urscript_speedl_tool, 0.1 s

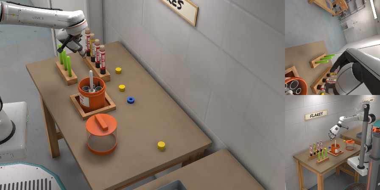R -256 934 1388, 34 88 32, -75 4 66, 27, tips 21 31 177, 22 96 178, 9 62 105, -14 57 93, -30 55 84. Camera 1192, 3 65 76, 100 -5 0

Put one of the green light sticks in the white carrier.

speedl(in_tool([-0.007, 0.082, 0.024, 0.00, 0.00, 0.00]), a=5)
rq_move(212)
set_thumb([0.000, 0.018, 0.000])
set_index([0.000, 0.000, 0.000])
set_middle([0.000, 0.000, 0.000])
set_ring([0.000, 0.000, 0.000])
set_little([0.000, 0.000, 0.000])
